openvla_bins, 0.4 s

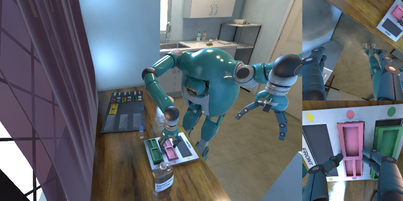R 101 261 818, 1 85 53, -97 14 -21, 44, tips 0 -31 145, 12 30 146, -12 30 146. L 418 95 565, 2 85 53, -68 -37 63, 126, tips 0 75 145, 12 -74 147, -12 -74 147. Base. Camera 689, -2 -85 -53

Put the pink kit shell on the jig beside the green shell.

128 128 128 128 128 128 106 128 119 129 128 136 129 128 136 129 128 128 128 128 128 128 255 128 128 128 128 128 128 128 128 128 128 128 128
